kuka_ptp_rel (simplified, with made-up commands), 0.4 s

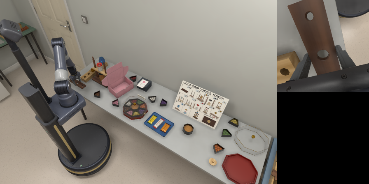R joints -45 58 100 -1 22 136, 336 279 82, 1 0 -100, -100 -1 -1, 58. Torso joints 573. Base. Camera -395 -1168 1476, 53 43 -73, 61 -80 -4

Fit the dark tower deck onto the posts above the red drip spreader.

PTP_REL {A1 2.73, A2 -13.14, A3 0.99, A4 0.22, A5 12.14, A6 -2.97}
GRIP(48.6)
